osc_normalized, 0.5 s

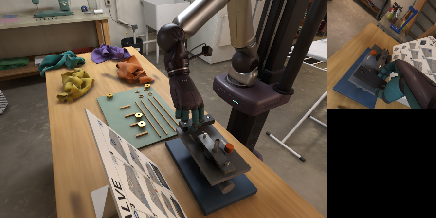R 519 237 124, -2 0 -100, 11 99 0, 25, tips 15 27 124, 24 67 125, 7 67 125, -10 43 56, -22 42 51. Base. Camera 793 585 492, -38 -71 -59, -89 46 1

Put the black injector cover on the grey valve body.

[0.000, -0.001, -0.039, 0.000, 0.000, 0.000, 0.78, 0.000, 0.000, 0.000, 0.000, 0.000, 0.000, 0.000, 0.000, 0.000, 0.000, 0.000, 0.000, 0.000, 0.000, 0.000, 0.000, 0.000, 0.000]
